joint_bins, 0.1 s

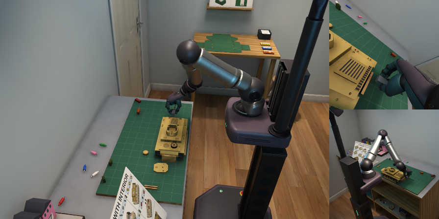R joints -11 58 -51 126 -55 -57 52, 431 -163 85, 0 0 -100, 100 -2 0, 13, tips 15 32 124, 23 60 126, 6 60 125, -10 43 56, -22 42 51. Torso joints 801. Base. Camera 291 1112 1010, 12 -81 -58, -99 -15 0

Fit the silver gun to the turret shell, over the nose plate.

132 131 125 124 118 119 121 1 128 128 128 128 128 128 128 128 128 128 128 128 128 128 128 127 128 128 128
